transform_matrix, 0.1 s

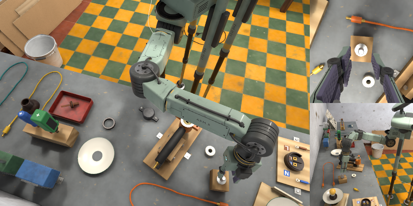R 505 562 135, 15 14 -98, 69 -73 0, 36. Base. Camera 750 466 824, -32 -34 -89, -74 68 0
matrix: 0.713 0.685 0.148 0.505 0.670 -0.728 0.144 0.562 0.206 -0.003 -0.979 0.135; gripper: 0.036
base: 0.000 0.000 0.000

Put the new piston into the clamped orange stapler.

matrix: 0.713 0.686 0.147 0.507 0.670 -0.728 0.144 0.563 0.206 -0.004 -0.979 0.114
